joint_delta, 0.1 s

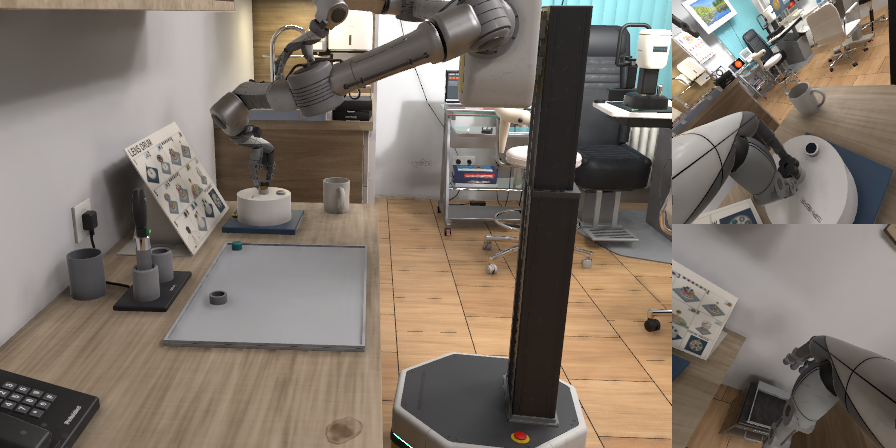R joints 71 77 -60 106 -113 69 -125, 634 -296 379, 0 0 -100, 100 -8 0, 104, tips 9 -10 133, 25 112 135, 7 113 135, -11 113 131. L joints 63 29 -64 69 106 -67 -70, 654 33 127, -1 -4 -100, 35 94 -4, 16, tips 15 -28 134, 17 -73 136, 7 -47 71, -11 -45 62. Torso joints 808. Base. Camera 118 1794 574, 18 -94 -30, -98 -19 1

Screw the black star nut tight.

L502499500497500498501501t500502500i500501499m500500500r500500500 B500500500
